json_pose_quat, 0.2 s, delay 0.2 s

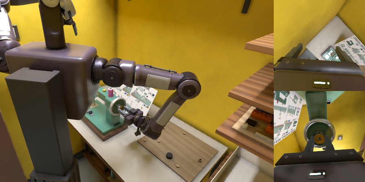R 275 -227 204, 65 76 -2, -76 65 0, 33. L 601 213 554, 39 -1 -92, -1 -100 0, 110. Base. Camera -601 -372 822, 87 7 -48, 11 -99 6
{"right": {"position": [0.275, -0.227, 0.204], "rotation": [0.636, -0.298, 0.648, 0.295], "gripper": 0.033}, "left": {"position": [0.601, 0.213, 0.554], "rotation": [0.003, 0.980, -0.002, 0.198], "gripper": 0.110}, "base": [0.000, 0.000, 0.000]}

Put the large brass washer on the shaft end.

{"right": {"position": [0.285, -0.214, 0.204], "gripper": 0.000}}
